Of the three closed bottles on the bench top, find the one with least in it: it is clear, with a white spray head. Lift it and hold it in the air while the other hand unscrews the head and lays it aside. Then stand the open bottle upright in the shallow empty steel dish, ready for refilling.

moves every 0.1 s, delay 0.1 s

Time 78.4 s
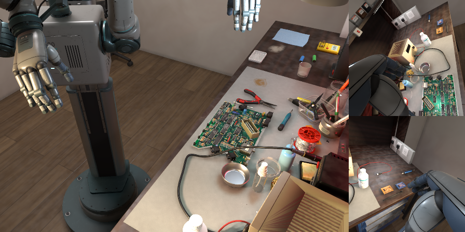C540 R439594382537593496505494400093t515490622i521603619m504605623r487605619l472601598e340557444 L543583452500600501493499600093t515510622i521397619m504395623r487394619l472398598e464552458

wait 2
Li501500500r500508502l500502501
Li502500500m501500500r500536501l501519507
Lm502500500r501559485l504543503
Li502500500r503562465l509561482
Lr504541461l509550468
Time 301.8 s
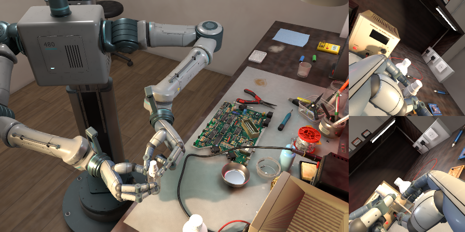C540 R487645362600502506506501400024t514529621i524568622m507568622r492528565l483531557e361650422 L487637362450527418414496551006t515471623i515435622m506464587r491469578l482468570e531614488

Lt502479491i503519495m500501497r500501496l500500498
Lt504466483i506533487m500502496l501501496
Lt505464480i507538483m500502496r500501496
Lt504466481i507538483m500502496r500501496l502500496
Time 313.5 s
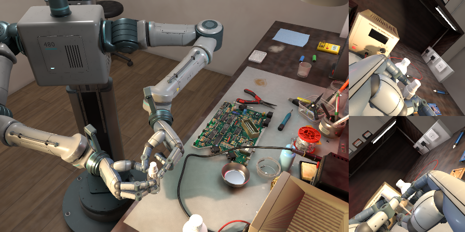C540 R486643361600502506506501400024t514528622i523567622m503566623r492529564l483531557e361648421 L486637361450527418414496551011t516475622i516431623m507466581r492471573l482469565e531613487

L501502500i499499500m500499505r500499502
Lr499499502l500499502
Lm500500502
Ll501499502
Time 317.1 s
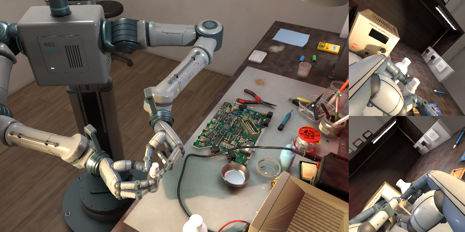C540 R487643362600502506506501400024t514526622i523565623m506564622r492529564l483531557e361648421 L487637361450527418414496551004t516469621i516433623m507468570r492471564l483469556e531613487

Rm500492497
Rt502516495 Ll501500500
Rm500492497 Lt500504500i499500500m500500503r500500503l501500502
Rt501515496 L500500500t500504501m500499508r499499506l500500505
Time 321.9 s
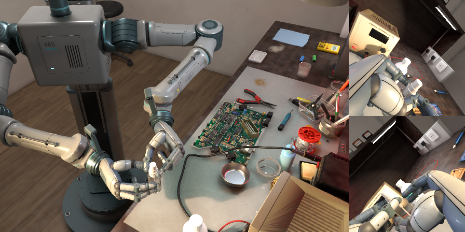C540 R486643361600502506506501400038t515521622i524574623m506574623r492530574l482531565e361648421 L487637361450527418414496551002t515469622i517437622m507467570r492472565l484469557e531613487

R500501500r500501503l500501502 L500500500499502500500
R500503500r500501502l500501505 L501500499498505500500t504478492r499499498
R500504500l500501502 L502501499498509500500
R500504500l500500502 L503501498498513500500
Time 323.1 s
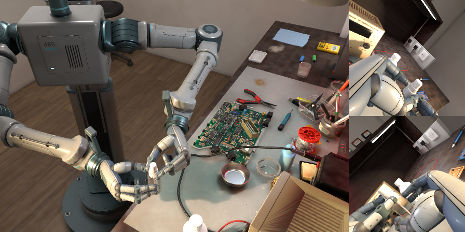C540 R486644361600502506506501400038t515521622i524574623m506574623r491532578l482532570e361649422 L487637361429523433431499573002t516469622i517437622m507467570r492471564l483469556e531619492

R502500500
R502500500
hold
hold
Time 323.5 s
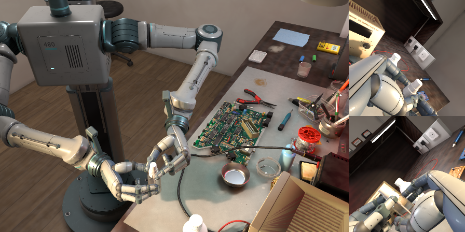C540 R487644361600502506506501400038t515521622i524574623m506574623r491532578l482532570e362649422 L487637361429523433431499573002t516469622i517437622m507467570r492471564l483469556e531619492

hold
Rt500506500i500496500m500495500
hold
Rm500495500
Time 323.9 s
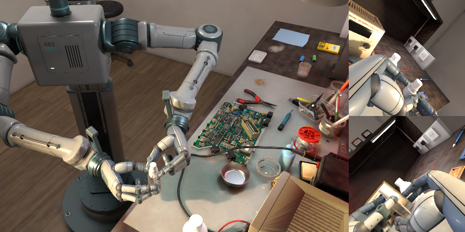C540 R487644361600502506506501400034t515523622i524572623m506572623r491532578l482532570e362649422 L487637361429523433431499573002t516469622i517437622m507467570r492471564l483469556e531619492

Rt500505500i500497500m500495500
Rt500500499i500496500m500499500
hold
Rt501509497m500495498
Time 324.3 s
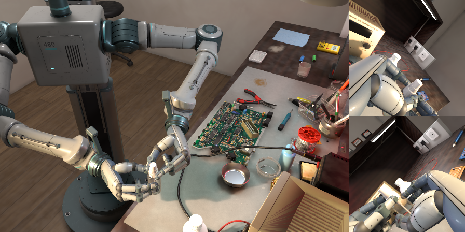C540 R487644361600502506506501400029t515525622i524569623m506569623r491532578l482532570e362649422 L487637361429523433431499573002t516469622i517437622m507467570r492471564l483469556e531619492

Rt502525491i498491498m500487495r500499496l501500498
Rt504537484i497483496m499481492l501499496
Rt505538481i497481494m499479491r500499496l502499496
Rt505537482r500499496l502499496
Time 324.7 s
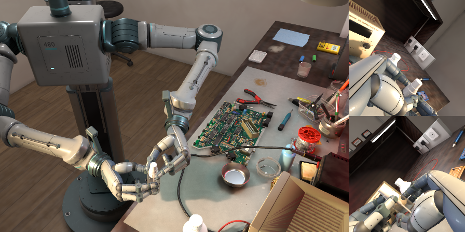C540 R487644361600502506506501400025t515528621i523568623m506568623r491531576l482532568e362649422 L487637361429523433431499573002t517469622i517437622m507467570r492471564l483469556e531619492

Ri498481494r500499496l502500496
Rr500499496l501499496
Rr500499496l501499496
Rr500499496l500499496
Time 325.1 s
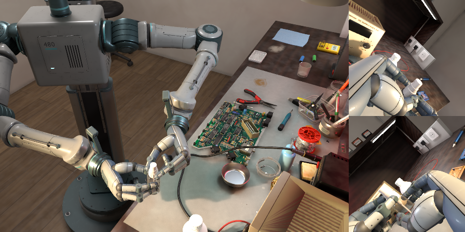C540 R487644361600502506506501400024t515529621i523568622m505567623r492530572l484531563e362649422 L487637361429523433431499573002t517469622i517437622m507467570r492471564l483469556e531619492

hold
Rr500499496
hold
Rr500500496l500501499
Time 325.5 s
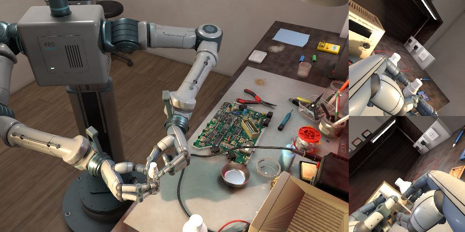C540 R487644361600502506506501400024t515529621i523568622m505567623r492529568l483530559e362649422 L487637361429523433431499573002t517469622i517437622m507467570r492471564l483469556e531619492

hold
hold
Rr500500497l501501500
hold
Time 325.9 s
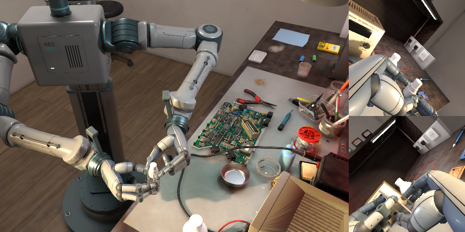C540 R487644361600502506506501400024t515529621i523568622m505567623r492529566l483531557e362649422 L487637361429523433431499573002t517469622i517437622m507467570r492471564l483469556e531619492

hold
Lt501488496i500511497r500500499l500500501
Lt501500500i500501500r500500501l501500500
Lt500502500i500498500r499500500l501500500
Lt500504500i501497500r500500499l501500500
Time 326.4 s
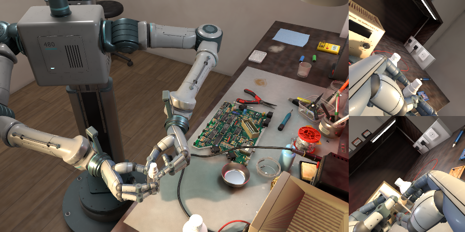C540 R487644361600502506506501400024t515529621i523568622m505567623r492529565l483531556e362649422 L487637361429523433431499573005t517471622i516435623m507467570r492471565l484469556e531619492

Lr500500499
hold
Lt500502500m500500504r500500503l500501504
Lt499501500i499499500m500500507r499499506l499500509
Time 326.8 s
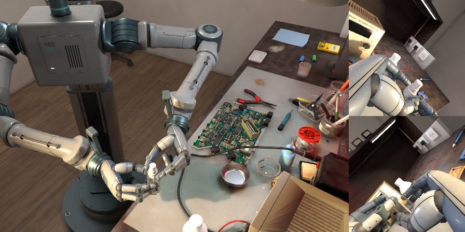C540 R487644361600502506506501400023t515529621i523568622m505567623r492529565l483531556e362649422 L487637361429523433431499573008t516474622i517433622m507467571r492472565l484469557e531619492

Lt499501500i499498501m500498512l499500507
Li498498501m500497507l499499509
Lm500499505r500499503
Rt504536482i499482495 L501500501m499498506r500499503l500499506
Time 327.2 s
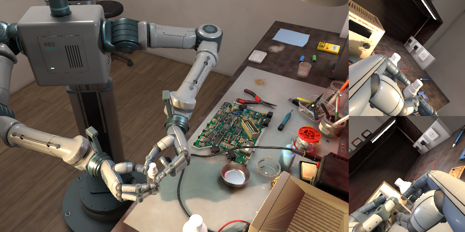C540 R487644361600502506506501400023t515529621i523568622m505567623r492529565l483531556e362649422 L487637361429523433431499573011t516474622i516431623m507466581r491470572l482469565e531619492

Lr500499503
Lm500499503r500499503
Lm500499502r500499503l501499502
L500500500
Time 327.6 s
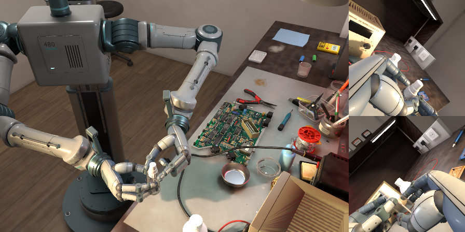C540 R487644361600502506506501400023t514529621i524567622m505567623r492529565l483531556e362649422 L487637361429523433431499573012t516474622i515431623m506464586r492469577l482468569e531619492

Ll500499502
hold
hold
L499499501
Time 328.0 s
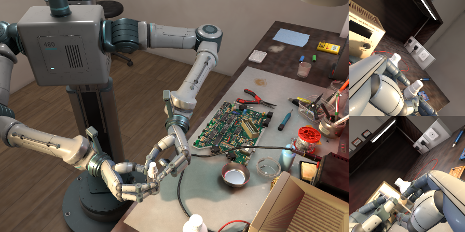C540 R487644361600502506506501400023t514529621i524567622m505567623r492529565l483531556e362649422 L487637361429523433431499573012t516474622i515431623m506464587r491468578l481468571e531619492

L498499501
hold
hold
hold
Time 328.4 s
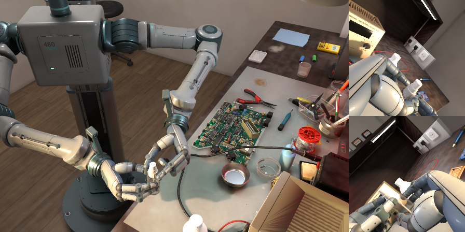C540 R487644361600502506506501400023t514529621i524567622m505567623r492529565l483531556e362649422 L487637361429522433431499572012t516474622i515431623m506464587r491468578l481468571e531619493

Lt500495500i501507499
hold
Lt500495500
Lt499500500i499497501
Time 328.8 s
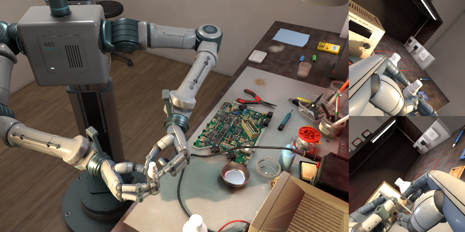C540 R487644361600502506506501400023t514529621i524567622m506567623r492529565l483531556e362649422 L487637361429523433431499573007t516471622i516435622m506464587r491468578l481468571e531619493

Lt501486495i502511498m500501498r500501498l501500498
Lt503472487i505527491m500502496r500501496l502501496
Lt505463480i507538483m500502496
Lm500502496r500501496l502501496
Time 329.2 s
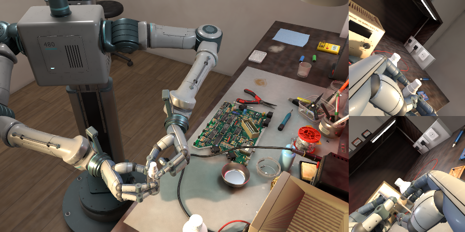C540 R487644361600502506506501400023t514529621i524567622m506567623r492529565l483531556e362649422 L487637361429523433431499573002t516468621i515436622m506465583r492469576l483468567e531619493

Lt504464481i507537483m500502496r500501496l502501496
Lm500501496r500501496
Lm500501496r500501496l501501496
Lt505464480m501501496r500501496l501501496
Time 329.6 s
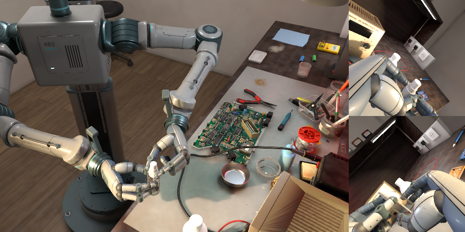C540 R487644361600502506506501400023t513529621i524567622m506567623r492529565l483531556e362649422 L487637361429523433431499573001t515468621i516437622m506467579r492470572l484470563e531619493

Lm501501496r500501496
Lm500501496r500501496l500500497
Lm500501496r500501496
Rt507537482
